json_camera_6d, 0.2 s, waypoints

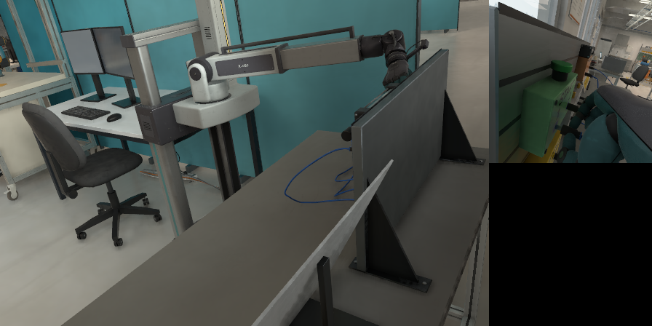R 500 -189 1173, 36 93 -9, -62 17 -76, 0, tips 17 36 104, 19 58 104, 7 33 73, -8 29 66, -17 31 59. Base. Camera 592, -15 -90 -42
{"arm": {"position": [0.500, -0.189, 1.173], "rotation": [0.695, -0.331, -0.638, -0.621, 0.172, -0.765], "gripper": 0.000, "thumb": [0.017, 0.036, 0.104], "index": [0.019, 0.058, 0.104], "middle": [0.007, 0.033, 0.073], "ring": [-0.008, 0.029, 0.066], "little": [-0.017, 0.031, 0.059]}, "base": [0.000, 0.000, 0.000]}

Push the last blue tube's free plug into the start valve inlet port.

{"arm": {"position": [0.503, -0.188, 1.171], "rotation": [0.696, -0.331, -0.638, -0.620, 0.171, -0.765], "gripper": 0.000, "thumb": [0.019, 0.051, 0.094], "index": [0.023, 0.042, 0.093], "middle": [0.007, 0.032, 0.072], "ring": [-0.008, 0.029, 0.065], "little": [-0.016, 0.031, 0.059]}, "base": [0.000, 0.000, 0.000]}
